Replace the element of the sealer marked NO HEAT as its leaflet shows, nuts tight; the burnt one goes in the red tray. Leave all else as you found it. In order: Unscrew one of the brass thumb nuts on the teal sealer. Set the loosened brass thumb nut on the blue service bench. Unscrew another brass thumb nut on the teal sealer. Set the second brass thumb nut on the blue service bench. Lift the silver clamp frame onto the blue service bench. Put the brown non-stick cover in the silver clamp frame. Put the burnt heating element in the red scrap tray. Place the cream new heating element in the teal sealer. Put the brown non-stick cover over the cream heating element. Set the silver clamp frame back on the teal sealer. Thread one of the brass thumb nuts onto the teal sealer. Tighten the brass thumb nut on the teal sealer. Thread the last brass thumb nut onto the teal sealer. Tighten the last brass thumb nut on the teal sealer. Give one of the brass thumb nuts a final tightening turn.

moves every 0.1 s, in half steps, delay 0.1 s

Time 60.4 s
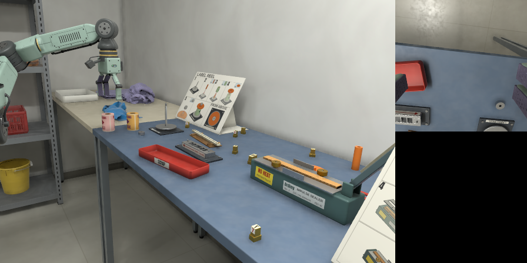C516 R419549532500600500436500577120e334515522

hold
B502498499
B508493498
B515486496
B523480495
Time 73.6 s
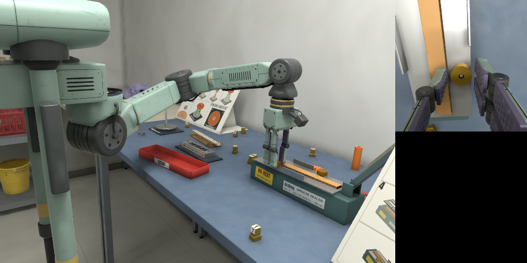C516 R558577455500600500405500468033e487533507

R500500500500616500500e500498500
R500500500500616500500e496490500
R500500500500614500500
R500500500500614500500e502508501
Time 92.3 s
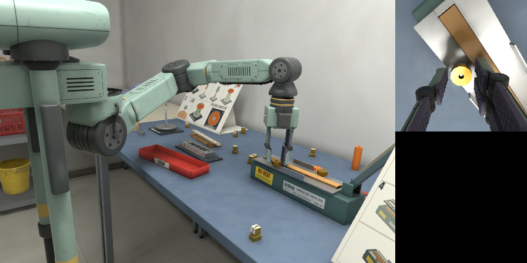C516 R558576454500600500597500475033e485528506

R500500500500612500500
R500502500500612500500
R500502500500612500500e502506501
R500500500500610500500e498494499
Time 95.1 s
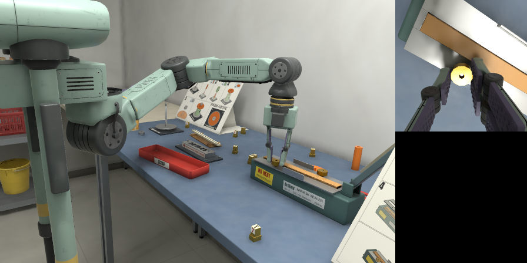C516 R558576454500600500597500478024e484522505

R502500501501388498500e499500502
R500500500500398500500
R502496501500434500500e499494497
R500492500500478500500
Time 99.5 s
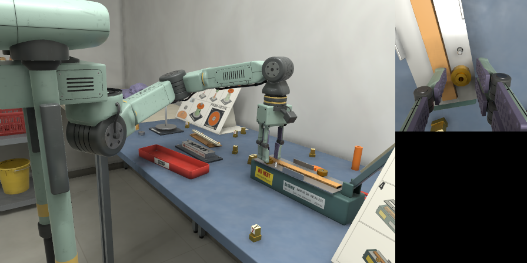C516 R555578461500600500407500463035e482534511

R500504500500500500500
R500500500
hold
hold
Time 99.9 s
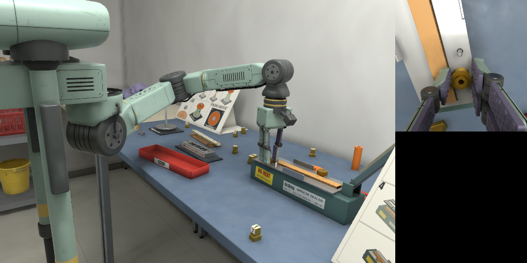C516 R555578461500600500407500463025e482535511

R500500500500500500494
hold
hold
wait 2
R501486503496498500500
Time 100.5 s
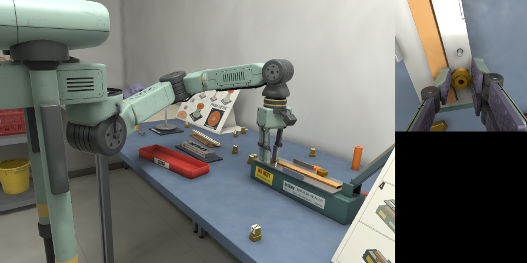C516 R555578461500600500407500463025e482535511

R501474506490496496500
R502478508479492492500
R502490511473490487500
R503496514469490485500
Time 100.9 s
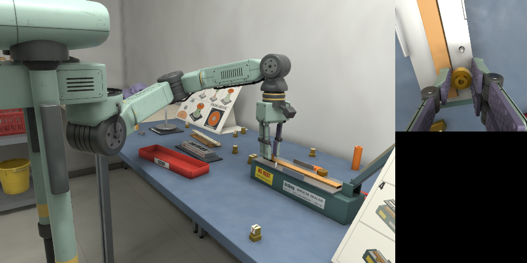C516 R556574462505599489409500459025e477538514

R505494515469490485500
R505494515469488485500
R503494514470488483500
R504494512470488483500
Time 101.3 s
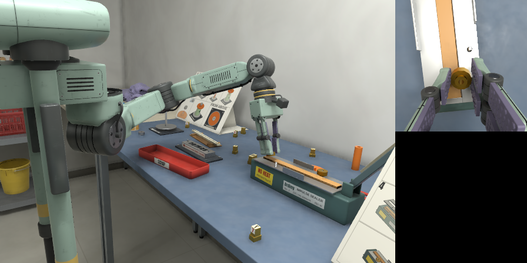C516 R557573465518593467412500452025e467549520

R504494512472490485500
R504496512478492486500
R502498508485494490500
R501498503492496495500
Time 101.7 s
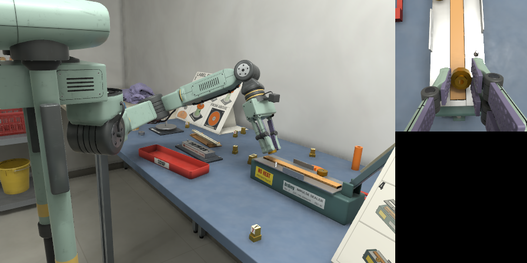C516 R557572468531583453416500446025e460559522

hold
hold
hold
Re488468504
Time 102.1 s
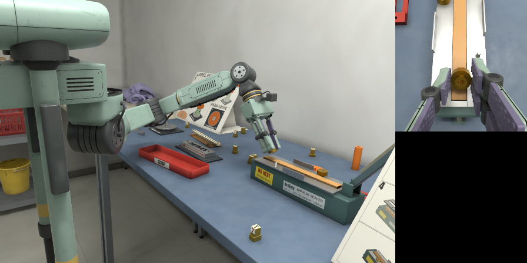C516 R557572468533581451417500445025e459560522

Re475432506
Re472422503
Re472422499
Re475420494
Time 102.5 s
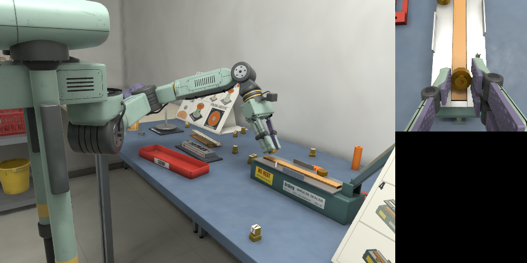C516 R557572468532581451417500445025e454544523

Re481422488
Re485420483
Re485420479
Re490424475
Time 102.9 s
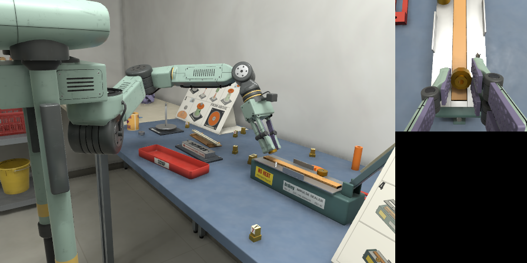C516 R557572468532581451417500445025e450526519

Re494428472
Re496432469
Re497436467
Re500462478
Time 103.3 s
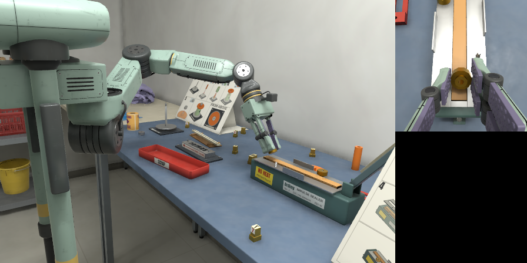C516 R557572468533581451417500445025e449511513

hold
hold
R500500500498500499500
R499500502492500495500e490532520
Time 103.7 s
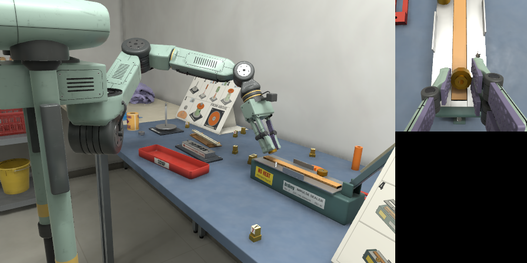C516 R557572468533581451417500445025e449510512

R498500503485500490500e479564537
R500504504478502486500e474590545
R498504503474502481500e470604543
R498502503472500480500
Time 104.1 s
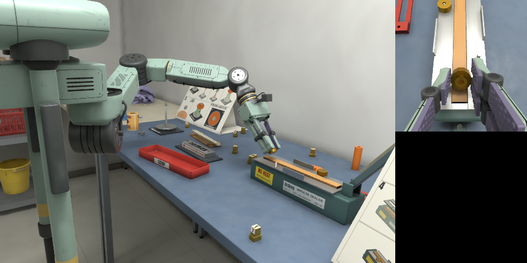C516 R557572469540569439416500445025e443528520

R497502505471500482500
R498504503473500483500
R498506503473500483500
R499508502471500482500
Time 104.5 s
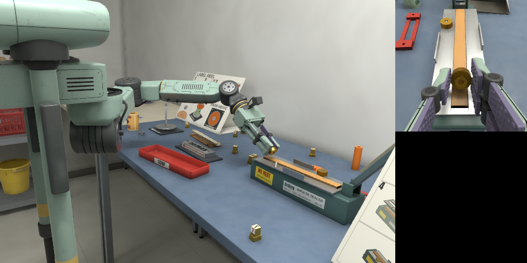C516 R557573470549546426416500445025e437547525

R498508503473500483500
R498506503473500483500
R498506503475500484500
R499506502480500487500
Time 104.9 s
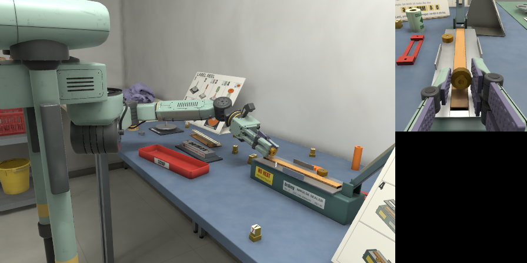C516 R556575470553526419417500445025e434567524

R500508500486500491500
R500510500
R500510500
hold
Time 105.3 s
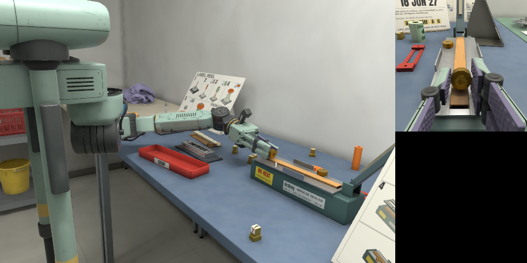C516 R556577470554519418417500445025e433574523

hold
hold
R500500500500500500510
hold
hold
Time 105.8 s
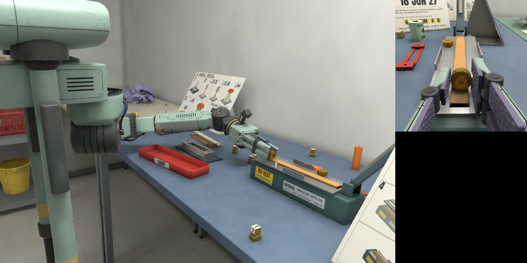C516 R556577470554519418417500445030e433574523

hold
hold
hold
R500498500508500505503
R499496502519500512500
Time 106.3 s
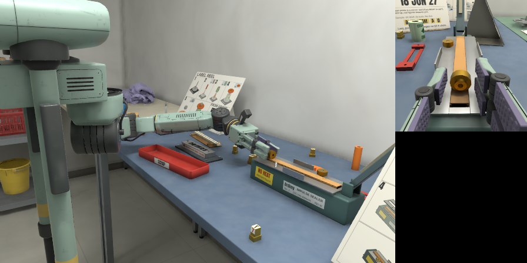C516 R556577471554520418417500445035e433572523

R499492502525500516500
R499492502529500518500
R499492502530502519500e521392501
R499492502532500520500
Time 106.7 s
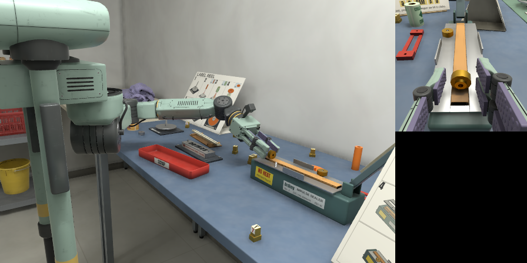C516 R556575471550542424416500445038e436552525

R502494501532500520500
R502496497530500519500
R502496497530500519500
R502496497532500520500
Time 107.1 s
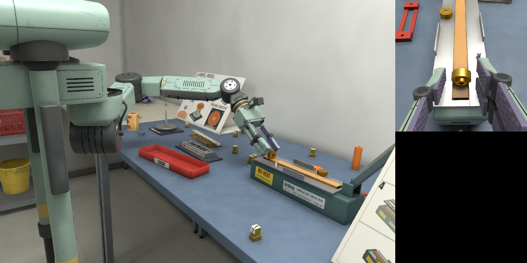C516 R556574471542565437416500445038e442531521

R502496497532500520500e539434475
R502496497530500519500e543460480
R502498497529500521500e545470481
R502498497531500522500e549472479
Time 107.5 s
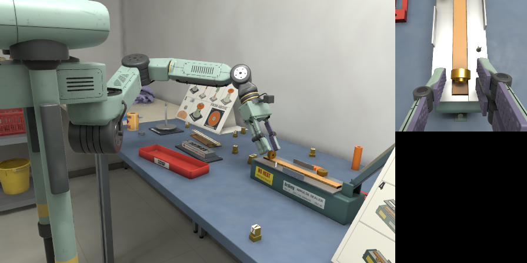C516 R557573470528585456416500445038e451520517

R503498495532500520500e553480479
R503498495532500520500e556488479
R503500495530500519500e557488477
R503500495530500519500e559488474
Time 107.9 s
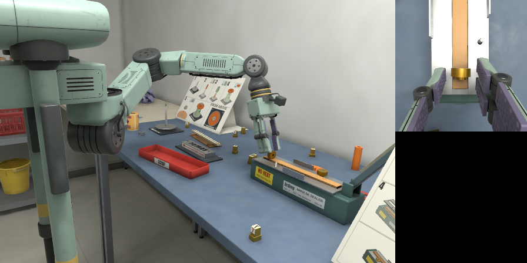C516 R557573469516596475416500445038e463516512

R503500495532500520500e561490470
R504500493532500520500e565496468
R504500493532500520500e566506471
R503502495530500519500e566516471
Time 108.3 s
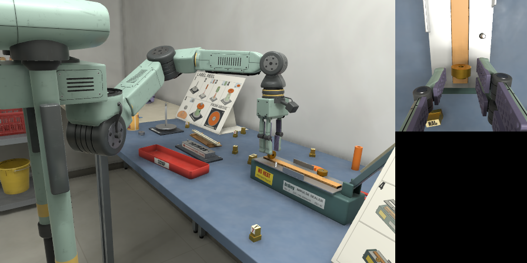C516 R558573468501600499416500445038e477516505

R503504495530500519500e564514467
R504504493532500520500
R504502493532500520500
R503504495530500519500
